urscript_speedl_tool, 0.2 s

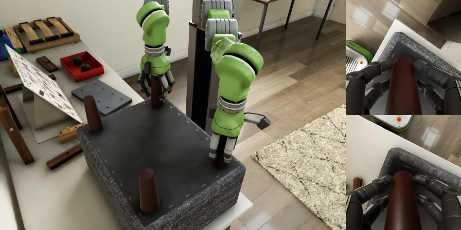R -57 504 732, 0 100 0, 88 0 -47, 32, tips 19 -24 146, 18 24 147, -18 24 146, -18 -24 146. L 133 505 463, 0 100 0, -40 0 -92, 33, tips 19 24 146, 18 -24 146, -18 -24 146, -18 24 147. Base. Camera 744, 0 64 77, 100 0 0

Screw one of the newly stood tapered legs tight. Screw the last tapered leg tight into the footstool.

speedl(in_tool([0.000, 0.000, 0.000, 0.00, 0.01, -2.25]), a=5) # right
rq_move(190) # right
set_thumb([0.000, 0.000, 0.000]) # right
set_index([0.000, 0.000, 0.000]) # right
set_middle([0.000, 0.000, 0.000]) # right
set_ring([0.000, 0.000, 0.000]) # right
speedl(in_tool([0.001, -0.002, -0.003, 0.00, -0.02, -2.23]), a=5) # left
rq_move(189) # left
set_thumb([0.000, 0.000, 0.000]) # left
set_index([0.000, 0.000, 0.000]) # left
set_middle([0.000, 0.000, 0.000]) # left
set_ring([0.000, 0.000, 0.000]) # left
set_base([0.000, 0.000, 0.00])
